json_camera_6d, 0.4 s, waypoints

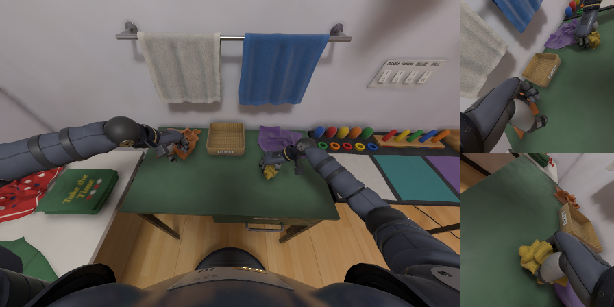R 181 86 744, 0 62 79, -97 -18 14, 13, tips 16 30 124, 21 59 126, 4 57 126, -13 54 122, -28 52 109. L -189 4 573, 0 61 79, -53 67 -52, 36, tips 15 -21 124, 21 -72 125, 4 -73 125, -13 -72 122, -28 -75 110. Base. Head 0 52. Camera 1457, 0 -62 -79
{"right": {"position": [0.181, 0.086, 0.744], "rotation": [-0.233, 0.766, -0.599, -0.972, -0.184, 0.143], "gripper": 0.013, "thumb": [0.016, 0.030, 0.124], "index": [0.021, 0.059, 0.126], "middle": [0.004, 0.057, 0.126], "ring": [-0.013, 0.054, 0.122], "little": [-0.028, 0.052, 0.109]}, "left": {"position": [-0.189, 0.004, 0.573], "rotation": [0.845, 0.422, -0.328, -0.534, 0.669, -0.516], "gripper": 0.036, "thumb": [0.015, -0.021, 0.124], "index": [0.021, -0.072, 0.125], "middle": [0.004, -0.073, 0.125], "ring": [-0.013, -0.072, 0.122], "little": [-0.028, -0.075, 0.110]}, "base": [0.000, 0.000, 0.000], "head": [-0.001, 0.907]}

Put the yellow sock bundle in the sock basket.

{"right": {"position": [0.182, 0.085, 0.743], "rotation": [-0.242, 0.764, -0.598, -0.970, -0.191, 0.149], "gripper": 0.000, "thumb": [0.017, 0.049, 0.119], "index": [0.020, 0.045, 0.122], "middle": [0.004, 0.051, 0.124], "ring": [-0.012, 0.050, 0.120], "little": [-0.027, 0.052, 0.109]}, "left": {"position": [-0.189, 0.003, 0.573], "rotation": [0.845, 0.422, -0.328, -0.534, 0.669, -0.517], "gripper": 0.036, "thumb": [0.015, -0.021, 0.124], "index": [0.021, -0.072, 0.125], "middle": [0.004, -0.073, 0.125], "ring": [-0.013, -0.072, 0.122], "little": [-0.028, -0.075, 0.110]}, "base": [0.000, 0.000, 0.000], "head": [0.001, 0.907]}
